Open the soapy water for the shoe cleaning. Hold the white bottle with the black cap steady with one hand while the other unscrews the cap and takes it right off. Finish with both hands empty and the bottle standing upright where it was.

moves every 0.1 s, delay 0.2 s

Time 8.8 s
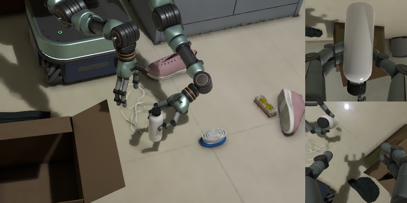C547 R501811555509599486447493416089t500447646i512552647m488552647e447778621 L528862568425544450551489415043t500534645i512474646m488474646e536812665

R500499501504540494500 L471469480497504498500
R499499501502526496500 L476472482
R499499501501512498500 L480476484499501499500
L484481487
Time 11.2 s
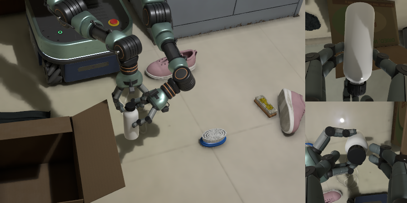C547 R504823552509598485402506481051t500462646i512530647m488530647e447777621 L505840552423545455543484411043t500534645i512474646m488474646e526800653

Rt500514499i500494499m500494499
Rt500506498i500496498m500495498
Rt500516493i500488495m500486494
Rt500525488i500479491m500476490
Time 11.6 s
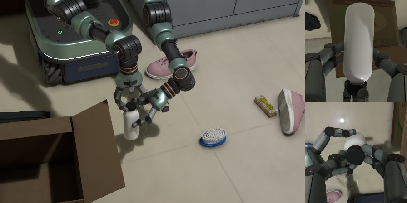C547 R503823552509598485402506481027t500475646i512518647m488520647e447777621 L505839552423545455543484411043t500534645i512474646m488474646e526800653

R500499501499497500500t500526488m500476490
R500498501499490501500t500523490i500483493m500479492
R500498501498482503500
R500498501497474504500t500524489i500481492m500478491
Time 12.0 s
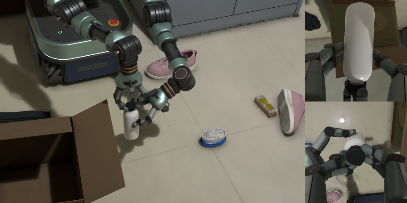C547 R503823552509598485402506479025t500477645i512517646m488519646e447778621 L505839552423545455543484411043t500534645i512474646m488474646e526800653

R500498502497465505500t500527488i500478491m500476490
R500498502496457506500t500530485i500476489m500473488 L499499502500501499500
R500497502495451507500t500531484i500475488m500472487
R500498502495446508500 Lt500467488i500533487m500529488
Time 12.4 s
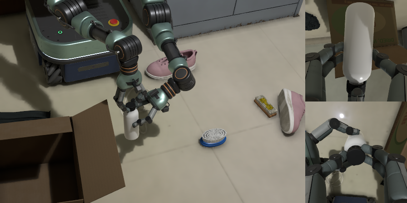C547 R504823553509598485416499446024t500477645i512517646m488519646e447777621 L506839552424545454544484411043t500533644i512473647m488473646e526801653

R500498502495445509500t500529486i500477490m500473488
R499498501495445509500t500523490i500482493m500478491
R499497501495445508500t500522491i500483493m500479491
R499497501495446508500
